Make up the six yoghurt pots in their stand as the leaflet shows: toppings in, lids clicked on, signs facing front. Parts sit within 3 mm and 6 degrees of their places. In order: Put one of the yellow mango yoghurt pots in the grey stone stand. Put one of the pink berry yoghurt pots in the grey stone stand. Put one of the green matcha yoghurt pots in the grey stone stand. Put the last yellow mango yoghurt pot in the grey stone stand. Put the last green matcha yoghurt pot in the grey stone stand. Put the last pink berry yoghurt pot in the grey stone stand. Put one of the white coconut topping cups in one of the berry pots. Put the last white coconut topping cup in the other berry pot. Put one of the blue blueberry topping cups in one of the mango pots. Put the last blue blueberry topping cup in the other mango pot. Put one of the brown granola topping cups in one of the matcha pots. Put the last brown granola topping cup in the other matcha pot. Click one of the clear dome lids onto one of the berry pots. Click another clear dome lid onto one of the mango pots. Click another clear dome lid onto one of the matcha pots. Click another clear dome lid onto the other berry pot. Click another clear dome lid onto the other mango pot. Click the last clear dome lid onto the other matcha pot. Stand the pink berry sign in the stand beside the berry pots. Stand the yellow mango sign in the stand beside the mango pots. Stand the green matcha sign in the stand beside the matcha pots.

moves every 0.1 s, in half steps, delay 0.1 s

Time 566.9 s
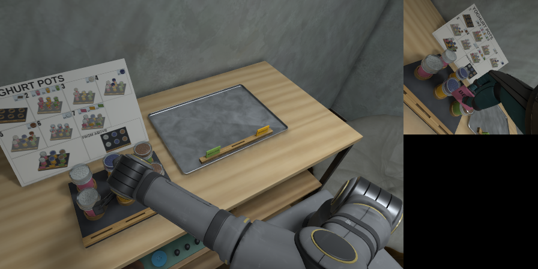C547 R456641337509599513449493586000t513533604i518545605m504545605e540595279

R395520416502500498500
R423560438
R453592464
R479610484498498500500
R492608497
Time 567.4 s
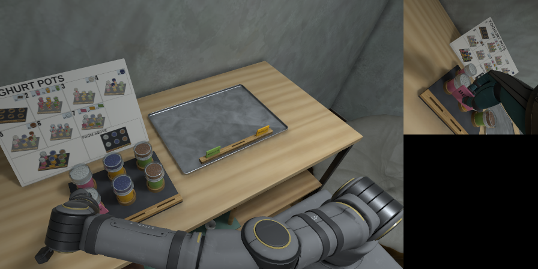C547 R440656324511598514449493586000t513533604i518545605m503545604e529610289

R498588500
R500562502
R502532502500500502500
R502512504t500508497m500497499
hold
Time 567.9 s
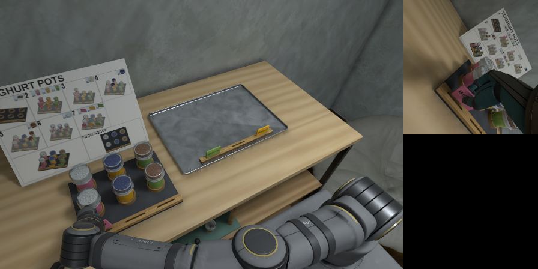C547 R440670323510598514449493586000t513533604i518545605m503545604e528616288

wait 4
R502498502
hold
hold
R502502502500498502500
R500506500502498504500
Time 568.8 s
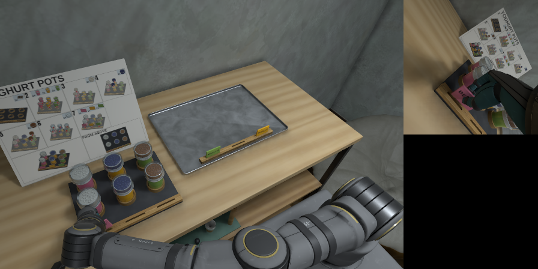C547 R440670324510599514449493586000t513533604i518545605m503545605e529616288

R500510500502498504500
R500512502
R498510500
R496508498498500502500
R498504500495500508500e507504487
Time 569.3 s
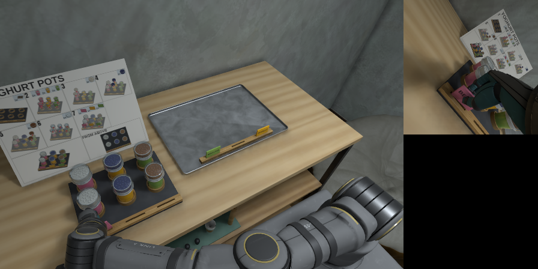C547 R439672323508599515448491585000t513533604i518545605m503545605e529617287

R504504504491500515500
R508504505489500519500
R508508505489500519500
R508510505493500513500
R506510506496500506500
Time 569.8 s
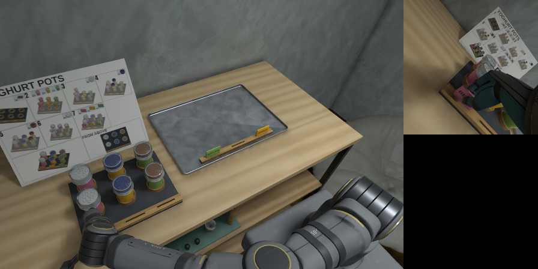C547 R440674324496600508450491586000t513533604i518545605m503545605e532615280

hold
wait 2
Rt500504499i500496499m500498500
Rt499500500i500499500m500499500
Rt500499500i500501500m500501500
R500502502500502500500t500498500i500502500m500502500
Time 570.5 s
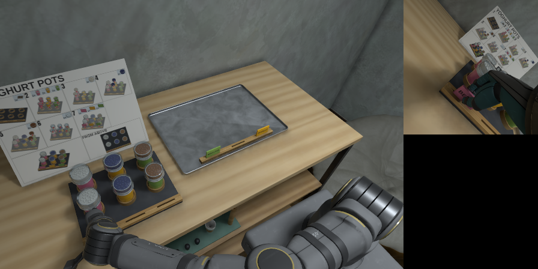C547 R440675324495600508450491586001t513532604i518546605m503546605e533615280

Rt500498500i500503500m500503500
R500496502t500497500i500503500m500503500
R502480502t500495500i500506500m500506500
R504460504t500495500i500506500
R513432511m500504500
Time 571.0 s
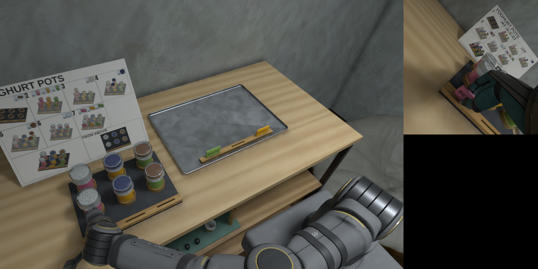C547 R440673324495600508450491586011t512528604i518551605m503551605e533614280

R526412522
R553406542
R581418564e544424475
R602448580
R613476590
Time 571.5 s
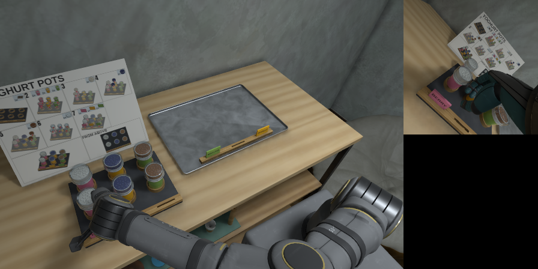C547 R451655333494600507450491586016t512525604i518554605m503554605e541598275

R618496595500502498500e543416513
R620502595
R620504595
R620504593500500498500
R620504595
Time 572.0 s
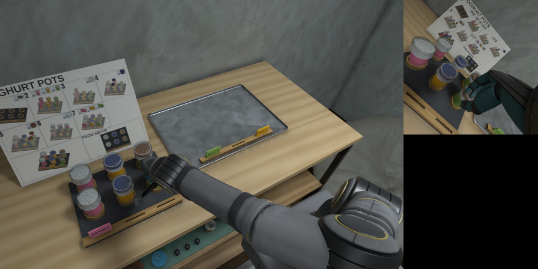C547 R478654354495600507451491586016t512525604i518554605m503554605e551578282

R620504595
R620504595
R618504593
R618504593500500498500
R615504591
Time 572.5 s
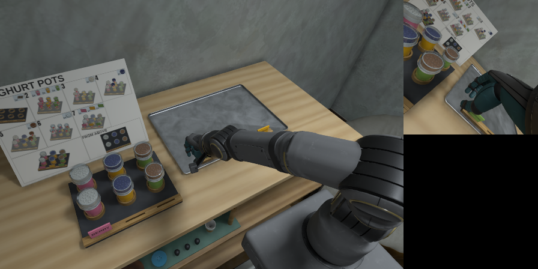C547 R506655375495600507450492586016t512525604i518554605m503554605e562562304

R596502577
R575502560
R560502548
R556502544
R547500538
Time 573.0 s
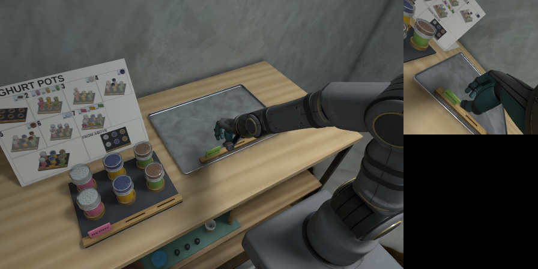C547 R526656391496600507450492586016t512525604i518554605m503554605e575557320

R537500531
R528500524498502498500
R526500522
R526502522
R528502522e522500520
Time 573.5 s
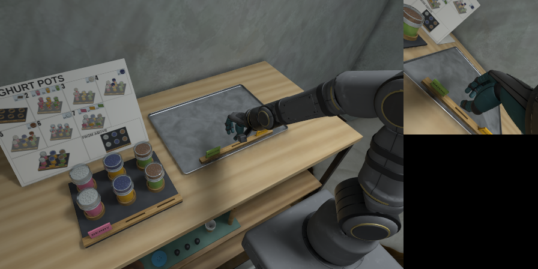C547 R533656397497600506451493587016t512525604i518554605m503554605e579556324

R526500522e524500520
R528500524e525500518
R528500524e523502518
R530500524
R534500527
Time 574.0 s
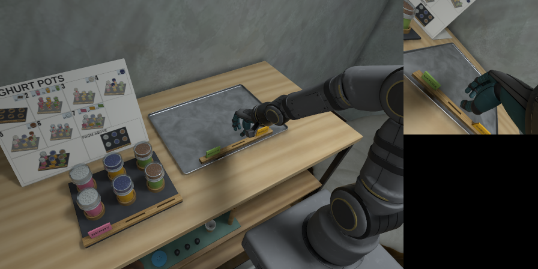C547 R539656401497600506451493587016t512525604i518554605m503554605e583557328

R543502535
R547502538
R547500538
R558502544
R579508562e594532545
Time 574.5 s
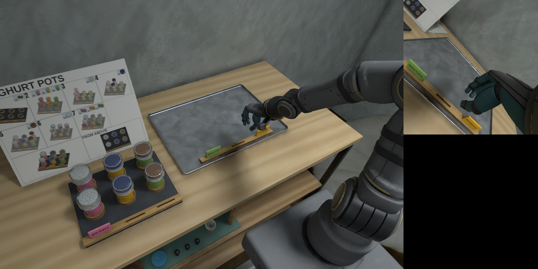C547 R549656409497600506451493587016t512525604i518554605m503554605e595559335

R590522571e602544554
R579544562e569544557
R551560540
R523558518
R509542507e464504527
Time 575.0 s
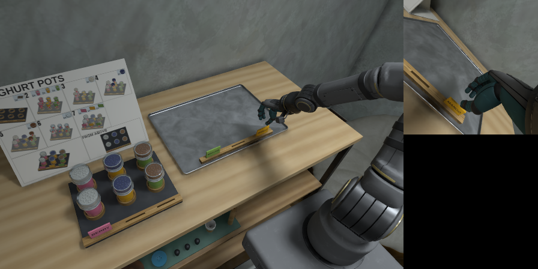C547 R565665422496600506451493587016t512525604i518554605m503554605e607567347

R502520502e477500512
Re492500505
hold
hold
hold
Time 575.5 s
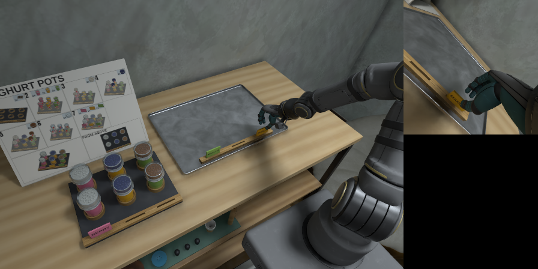C547 R566669422496600506451493587016t512525604i518554605m503554605e604567349

hold
hold
R498500500
hold
hold
R500500500
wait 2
R500516500t500501500i500498500m501499500
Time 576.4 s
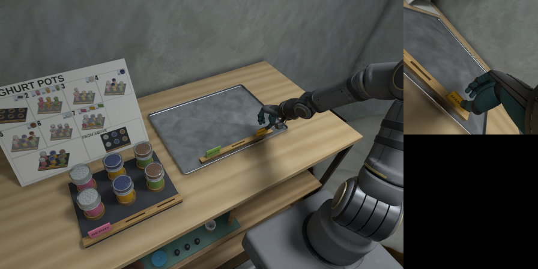C547 R566669422497600506451493587016t512525604i518554605m503554605e603567349

R500530502t500504500i500495500m501495500
R500538502i500495500
R502534502t500504500i500494500m500495500
R502522500t500503500i500494500m500495500
R500510500t500503500i500494500m500495500
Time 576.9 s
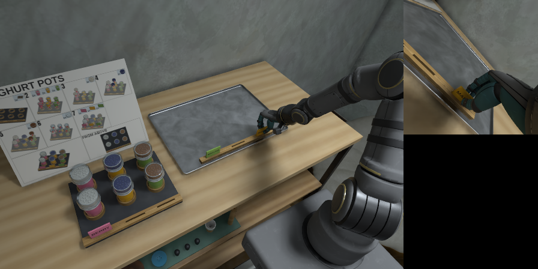C547 R566676422496600506451493587005t513530604i518547606m504548605e599569354

Rt500503500i500494499m500495500
Rt500504501i500497500m500496500
Rt500501499i499497499m500499499
Rt501506498i499495498m500499499
Rt501510496i499492497m500497498
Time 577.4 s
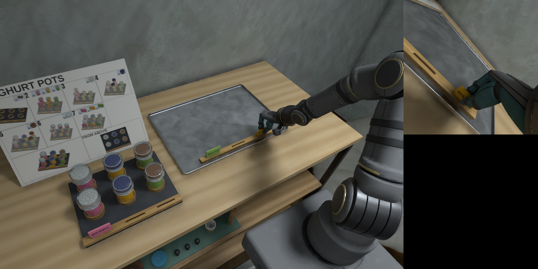C547 R566677422496600506451493587001t512531604i518544606m504545605e599569354

Ri499492497
Rt501510497i499491497m500495498
hold
Rm500496498
R502496500
R502482500
R498462498500498500500
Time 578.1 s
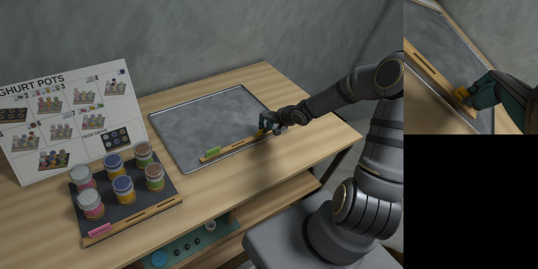C547 R566676422497600506451493587000t512532604i517543606m503544605e599569353

R489436491
R477420482
R444430454500500498500
R414454430502500496500
R410478429502500496500
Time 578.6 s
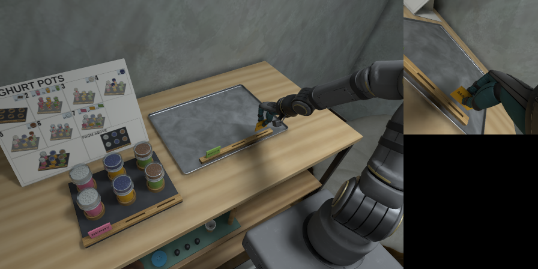C547 R557662414498600506450494586000t512531604i517543606m503544605e596561340

R427486443
R444494454500500498500
R446498456
R445498458502500498500
R447498458
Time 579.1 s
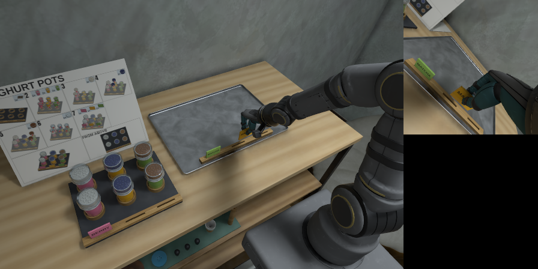C547 R542660403500600507450494586000t512531604i517543606m503544605e581557330

R449496460e474498470
R451496460500500498500e480500473
R451498462
R442498454502500498500
R434498447502500498500
